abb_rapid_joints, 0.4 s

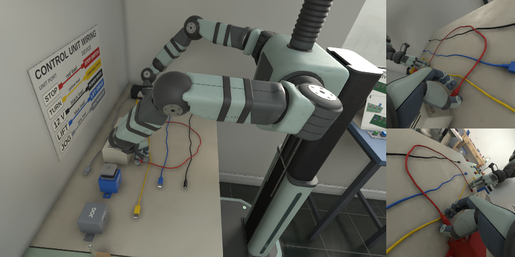R joints 98 22 9 68 -28 -46 -103, 503 -214 15, 0 -1 -100, -20 98 -1, 24, tips 13 21 104, 20 57 105, 5 58 105, -8 34 55. L joints 98 6 19 73 -19 -35 -98, 492 49 19, 2 0 -100, 28 96 1, 24, tips 13 -21 104, 20 -57 105, 5 -58 105, -8 -34 55. Torso joints 777. Base. Camera 339 646 660, -3 -79 -61, -99 -5 11
T_ROB_R: MoveAbsJ [97.6,22.2,9.1,67.6,-27.6,-45.6,-103.1], vmax, fine, tool0;
T_ROB_R: g_MoveTo 24.4;
T_ROB_R: Set_thumb [12.6,20.7,104.1];
T_ROB_R: Set_index [20.1,57.5,105.1];
T_ROB_R: Set_middle [5.2,58.0,104.9];
T_ROB_R: Set_ring [-8.1,33.7,55.1];
T_ROB_L: MoveAbsJ [98.5,6.0,18.6,73.0,-19.1,-35.1,-98.4], vmax, fine, tool0;
T_ROB_L: g_MoveTo 24.3;
T_ROB_L: Set_thumb [12.7,-20.7,104.5];
T_ROB_L: Set_index [19.8,-57.5,105.0];
T_ROB_L: Set_middle [5.1,-57.7,105.2];
T_ROB_L: Set_ring [-8.2,-33.6,55.4];
Set_torso [776.7];
Set_base [0.0,0.0,0.0];

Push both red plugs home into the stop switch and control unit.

T_ROB_R: MoveAbsJ [97.3,22.2,9.2,67.3,-27.6,-45.6,-103.2], vmax, fine, tool0;
T_ROB_R: g_MoveTo 23.9;
T_ROB_R: Set_thumb [12.8,20.8,104.1];
T_ROB_R: Set_index [20.3,57.8,105.0];
T_ROB_R: Set_middle [5.2,57.2,104.8];
T_ROB_R: Set_ring [-8.2,33.7,55.1];
T_ROB_L: MoveAbsJ [98.1,5.9,18.6,72.4,-19.1,-35.2,-98.5], vmax, fine, tool0;
T_ROB_L: g_MoveTo 24.2;
T_ROB_L: Set_thumb [12.8,-20.8,104.5];
T_ROB_L: Set_index [19.9,-57.3,105.0];
T_ROB_L: Set_middle [5.0,-57.9,105.1];
T_ROB_L: Set_ring [-8.2,-33.9,54.9];
Set_base [0.1,0.0,0.0];
